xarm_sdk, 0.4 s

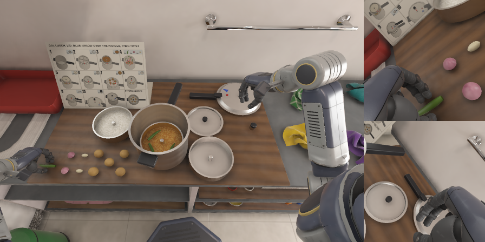R 458 -283 255, 0 0 -100, 97 26 0, 15, tips 15 31 125, 24 62 125, 6 62 126, -10 41 66, -21 39 60. L 441 475 28, 3 0 -100, -98 20 -3, 24, tips 15 -27 124, 23 -66 125, 6 -66 125, -10 -41 66, -21 -39 60. Base. Head -9 54. Camera 105 -10 694, 57 -9 -81, -15 -99 0
right.set_servo_cartesian([457.5, -283.3, 254.6, -179.9, 0.1, 104.8])
right.set_gripper_position(137)
right.move_thumb(14.8, 31.3, 124.7)
right.move_index(23.6, 61.7, 125.3)
right.move_middle(5.7, 62.0, 125.6)
right.move_ring(-9.9, 40.6, 65.9)
right.move_little(-21.0, 39.0, 59.6)
left.set_servo_cartesian([440.5, 474.8, 27.9, -178.6, 0.3, -101.5])
left.set_gripper_position(210)
left.move_thumb(15.0, -27.4, 124.5)
left.move_index(23.4, -65.9, 125.5)
left.move_middle(5.9, -66.3, 125.2)
left.move_ring(-10.0, -40.6, 65.6)
left.move_little(-20.9, -39.5, 59.5)
base.move(0.0, 0.0, 0.0)
head.move(-8.5, 54.5)

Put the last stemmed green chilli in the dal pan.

right.set_servo_cartesian([457.5, -283.1, 254.6, -179.9, 0.1, 104.8])
right.set_gripper_position(136)
right.move_thumb(14.9, 31.1, 124.7)
right.move_index(23.6, 61.6, 125.3)
right.move_middle(5.7, 61.3, 125.6)
right.move_ring(-10.0, 40.6, 65.1)
right.move_little(-21.5, 39.3, 59.3)
left.set_servo_cartesian([440.6, 475.0, 28.2, -178.5, 0.3, -101.5])
left.set_gripper_position(83)
left.move_thumb(15.1, -35.5, 124.5)
left.move_index(23.5, -56.5, 125.6)
left.move_middle(5.9, -57.9, 125.3)
left.move_ring(-10.1, -40.7, 64.7)
left.move_little(-21.4, -39.5, 59.8)
head.move(-8.3, 54.5)
